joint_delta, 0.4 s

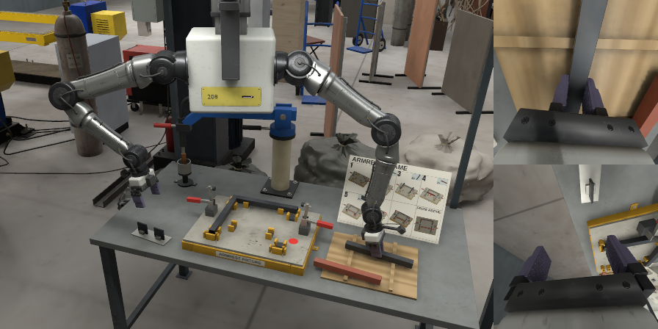R joints 0 79 -74 132 16 -44 11, 133 -322 238, 8 19 -98, -92 40 0, 94. L joints 35 59 -122 72 8 -22 -21, 203 565 41, 12 23 -96, 88 -47 0, 25. Torso joints 641. Base. Camera 1615 62 1157, -89 0 -46, -1 100 0

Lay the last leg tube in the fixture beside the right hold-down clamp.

R500499500500500500500500 L530534487555511480478476 B500500500
